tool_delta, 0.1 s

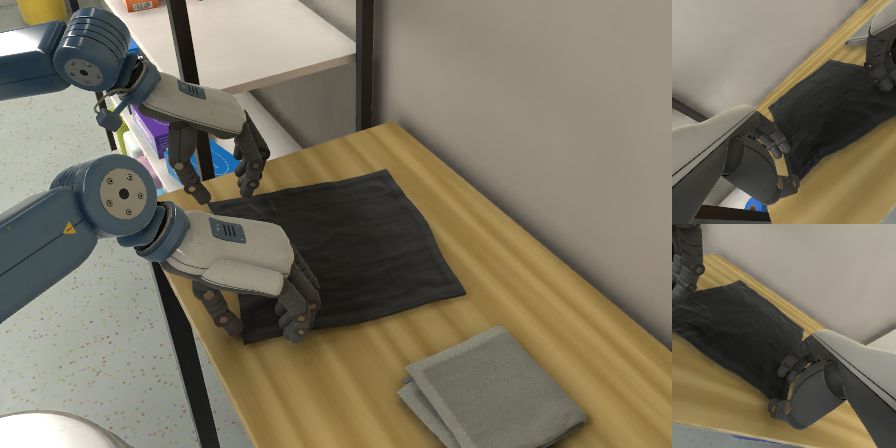R -110 634 568, 5 100 1, 96 -5 28, 43, tips 22 34 177, 30 99 178, 6 99 178, -18 100 173, -39 103 155. L -184 614 813, 5 100 1, -96 5 -27, 43, tips 21 -34 177, 30 -99 178, 6 -99 178, -18 -99 173, -39 -103 155. Camera 657, -1 65 76, 100 2 0

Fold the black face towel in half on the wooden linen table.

R501500502500500500501t501500501i500500500m500500501r500500500l500500500 L505500522501500500501t500500500i500500500m500500500l500500500
